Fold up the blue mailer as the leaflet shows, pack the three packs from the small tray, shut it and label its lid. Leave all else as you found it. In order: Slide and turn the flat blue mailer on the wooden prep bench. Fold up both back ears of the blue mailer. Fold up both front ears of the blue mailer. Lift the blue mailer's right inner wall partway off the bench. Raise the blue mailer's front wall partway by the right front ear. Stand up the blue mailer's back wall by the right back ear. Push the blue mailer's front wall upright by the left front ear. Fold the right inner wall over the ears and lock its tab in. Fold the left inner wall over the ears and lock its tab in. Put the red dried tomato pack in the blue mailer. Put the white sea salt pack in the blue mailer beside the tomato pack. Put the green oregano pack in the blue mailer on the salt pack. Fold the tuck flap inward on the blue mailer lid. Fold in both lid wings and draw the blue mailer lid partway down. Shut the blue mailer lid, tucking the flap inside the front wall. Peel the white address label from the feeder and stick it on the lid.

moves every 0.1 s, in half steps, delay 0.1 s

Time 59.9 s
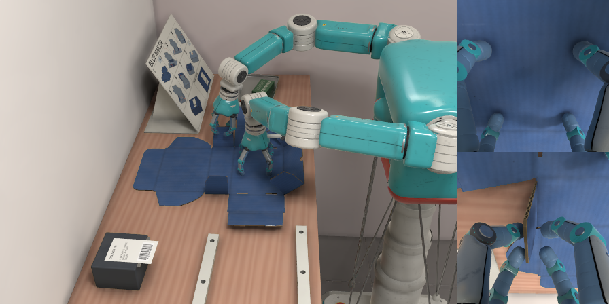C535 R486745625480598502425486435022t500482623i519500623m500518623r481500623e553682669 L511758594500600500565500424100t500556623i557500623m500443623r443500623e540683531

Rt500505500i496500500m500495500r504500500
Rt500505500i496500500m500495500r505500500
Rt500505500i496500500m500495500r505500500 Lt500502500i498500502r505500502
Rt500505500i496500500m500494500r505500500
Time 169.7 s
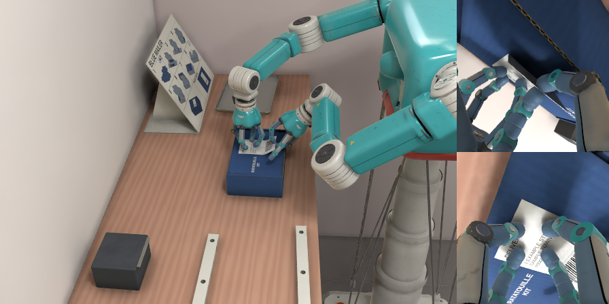C535 R507739598502600500590498457027t500480622i521500623m500521623r479500622e554676651 L523737594430571509570571490000t500514619i591500613m500505612r410500612e557702517

R504514499502500514500t500497501r499500501
R504512499502500514500m500501501e502502516
Rr498500501
Rt500498501i501500501
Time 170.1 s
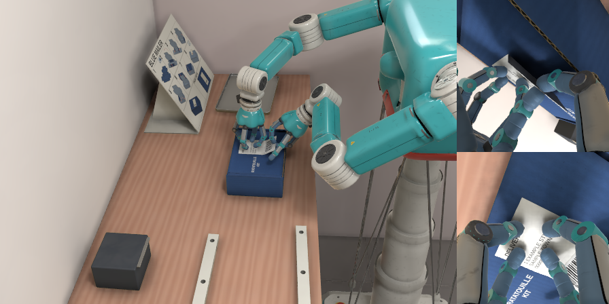C535 R507739598493600501590506457029t500478623i521500622m500520622r480500623e554675654 L524737594430571509570571490000t500514619i591500613m500505612r410500612e557702517

Rt500499500m500502502r497500501
hold
Rm500503503 Lt500502500m500496503
Lt500504500m500496502
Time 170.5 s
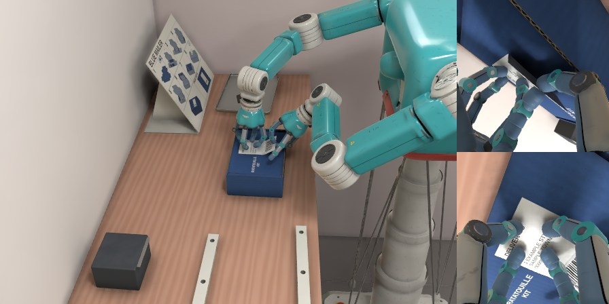C535 R507739598494600501590506457029t500477623i521500623m500520622r479500623e554675654 L524737594430571509570571490000t500515619i591500613m500505613r410500612e557702517

Rt500501500i500500501m500503502r499500501 Lm500497501
Rt500505498i495500498m500497499r505500498 Lt500503500m500497501
Rt500501500i501500501m500502502r499500501 Lt500500499m500497501
Ri501500501 Lt500497499m500496502
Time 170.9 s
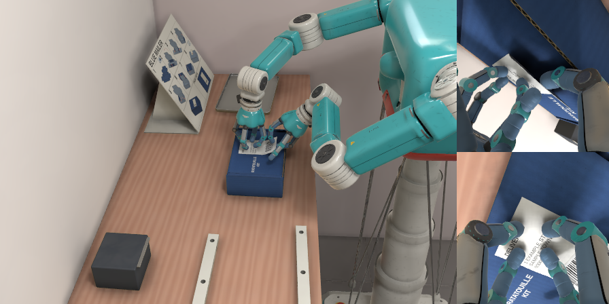C535 R507739598494600501590506457026t500480622i520500622m500519621r480500622e554675654 L523737594430571509570571490005t500519620i591500613m500501614r410500612e557702517

Rm500504503 Lt500493497m500496502
Ri503500502r497500502 Lt500493498m500496502
Rm500505503 Lt500493498m500496502
Rr496500502 Lt500496500m500496502
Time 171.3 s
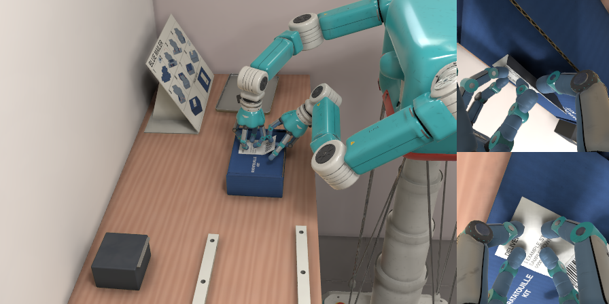C535 R507739598494600501590506457026t500479623i520500622m500519622r480500623e554675654 L524737594430571509570571490003t500513618i591500613m500497616r410500612e557702517

Ri504500502m500506504 Lt500501502m500496502
Rm500507504r495500502 Lt500507504m500496501
Lt500509504m500496501
Ri505500502m500508504r495500501 Lt500517506m500488503
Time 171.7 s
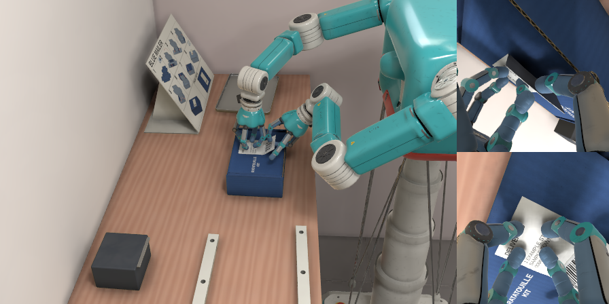C535 R507739598494600501590506457026t500479623i520500623m500519622r480500623e554675654 L524737594430571509570571490008t500514620i591500613m500492618r410500612e557702517

Rm500509504 L506500498t500518505m500488503
Rm500510504r495500501 L514498496t500514504m500488503
Ri505500502 L522498496t500504502m500487503
Ri505500502m500510504r497500501 L528498495t500496499
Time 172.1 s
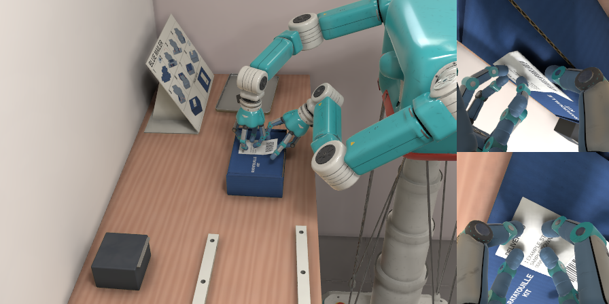C535 R507739598494600501590506457027t500479623i521500623m500520622r477500623e554675654 L525736594429570509570571490032t500526624i591500613m500481621r410500612e557702517

R502514501m500511504r498500501 L517498495t500491498
Rr499500501 Lt500489497
Rm500512504 Lt500495498
Ri506500501r500500501 Lt500501500
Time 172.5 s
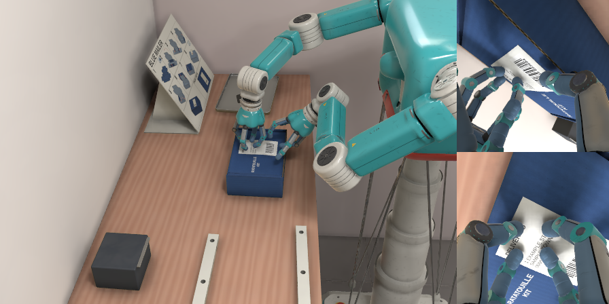C535 R507739598494600501590506457027t500479623i521500623m500520622r476500624e554675654 L528736593430571509570571490031t500517622i591500613m500472623r410500612e558703517

Rm500513504
hold
Ri504500502r501500500 L498498501t500502501
Rm500514505 L496498501
Ri502500502 Lt500501500
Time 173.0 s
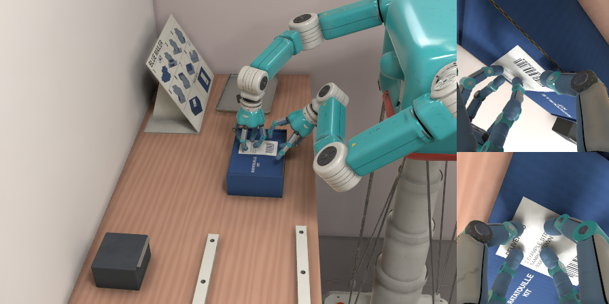C535 R507739598493600500590506457027t500479623i524500623m500520622r477500624e554675654 L528736593430571509570571490034t500519623i591500613m500472623r410500612e558703517

hold
Ri502500501m500515504r502500499 L500500500
hold
R502512501i501500501m500516505 L511492487
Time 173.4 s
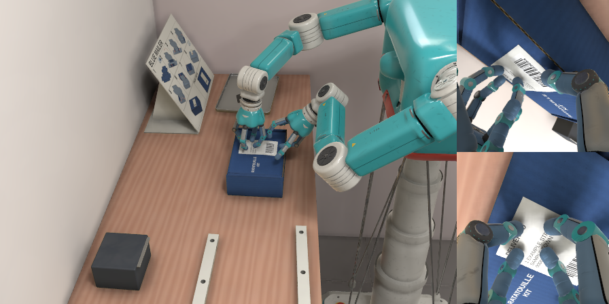C535 R507739598494600501590506457028t500479623i523500624m500520623r478500623e554675654 L528736593430571509570571490035t500520623i591500613m500472623r410500612e558703517

R502506501499500498500m500516505 L527478462499500498500
R502500501501500496500 L525472438500500494500
R504496501500500494500i500500501m500516504 L503476423499500488500e490494430
R504492499498500494500i498500499 L484478415498500484500e486486421
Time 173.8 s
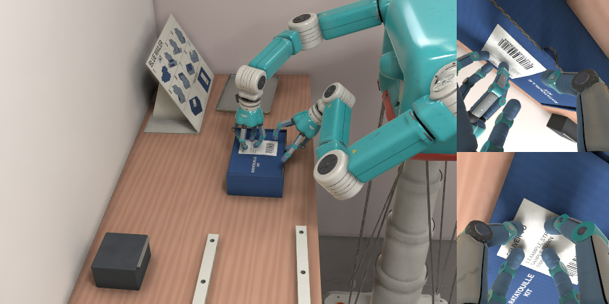C535 R507738598497600501590503456034t500479623i524500625m500527625r478500623e554674653 L531732581434574509574567490035t500520623i591500613m500472623r410500612e557704506

R502488499498500494500 L478478415498500484500e490484420
R508486500m500493498 L474480414496500485500e495484419
R520488497499500498500m500488496 L465480414496500485500e498478420
R528490497m500488496 L461480413498498484500e500472419
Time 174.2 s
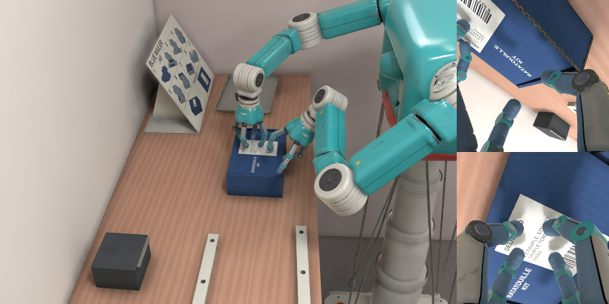C535 R509737598500600500590500456036t500479623i522500623m500529625r478500623e554674654 L525728563443582507581557489035t500520623i591500613m500472623r410500612e556700488

R532492496m500493498 L459480413498498484500
R538496496501500498500 L469484436499500488500
R550500495500500494500 L486492469
R548506496498500492500 L498496494
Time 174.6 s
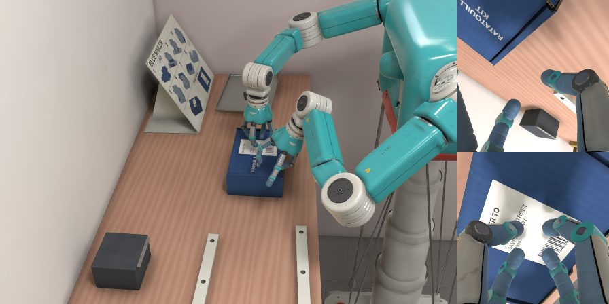C535 R516736597501600500590499456030t500479623i522500623m500522623r478500623e554675657 L519725549450587507586550489035t500520623i591500613m500472623r410500612e556695477

R534512497498500494500
R518518497
R507520496499500498500
R502516499501500502500
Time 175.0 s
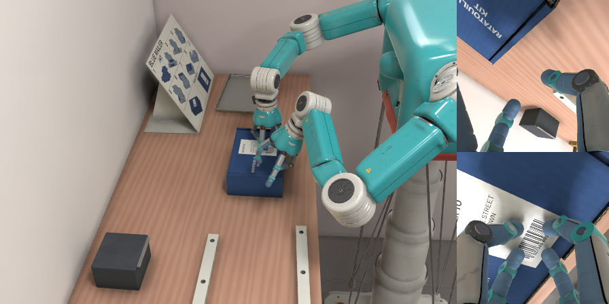C535 R522740596505600500590496456029t500479622i522500623m500522623r478500623e556678658 L519725549450587507586550489035t500520623i591500613m500472623r410500612e557695476

R504510499503500510500
R506510498502500514500t500498501
R504508499502500514500
R504508499501500510500t500498501r499500501
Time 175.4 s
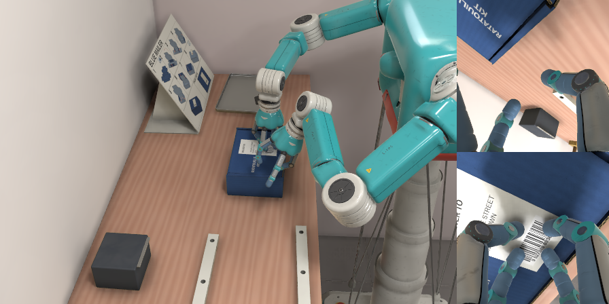C535 R522740596495600501590504456029t500479623i522500623m500521623r479500623e556678660 L519725549450587506586550489035t500520623i591500613m500472623r410500612e557695476

hold
R500508500501500502500t500501500
Rt500501500i500500501m500501501
hold
R499486502499500496500t500491500i509500501m500511501r490500500 L497490495498500492500t500525500i455500511m500483500r545500511
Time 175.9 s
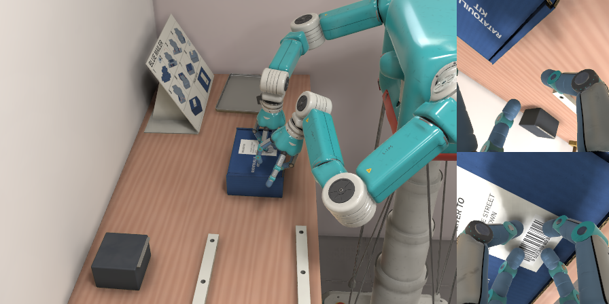C535 R522740596493600501590507456029t500479623i522500623m500521622r478500623e556678660 L519725549450587506586550489035t500520623i591500613m500472623r410500612e557695476

R497446505497500490500t500483500i521500500m500522501r479500499 L492478486496500478500
R488416516497500490500t500479500i524500500m500524500r477500500 L489468480494500469500i463500505r536500506
R476414533498500494500i516500500m500515500r485500500 L488464478495500466500e476460502
R464422551 L494470483497500474500e479462499
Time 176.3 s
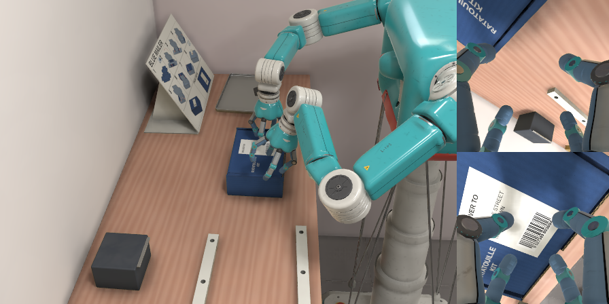C535 R520728599499600500590501456067t500460624i541500624m500541624r459500623e555671663 L518721546466594504593534487074t500544623i548500624m500457623r452500624e553689477

R456430561i502500500 L498484492499500488500
R456434563
R454432563
R465448548
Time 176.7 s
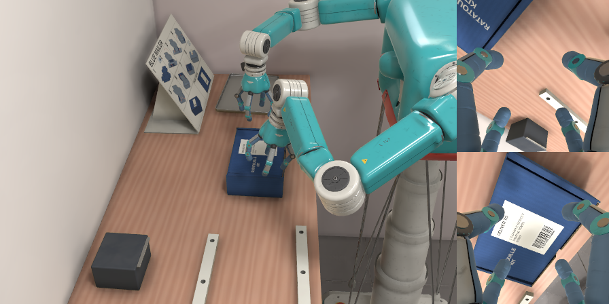C535 R510713612500600500590500456075t500456623i545500624m500545624r456500623e555662670 L517718544474597503596526487076t500545623i545500623m500456623r454500624e551686476

R485476522
hold
hold
R502496499
